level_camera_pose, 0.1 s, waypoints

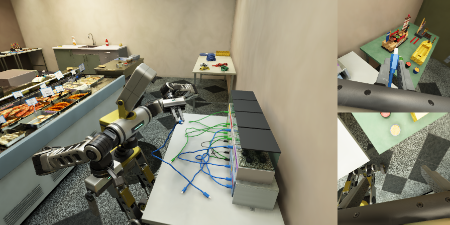R -211 550 456, 0 100 0, -50 0 -87, 110. L 43 432 775, 27 40 -87, -95 0 -30, 16. Base. Camera 911, -1 45 89, 100 2 0
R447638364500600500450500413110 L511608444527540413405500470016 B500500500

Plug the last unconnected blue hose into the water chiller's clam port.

L518615450533543416407500463000
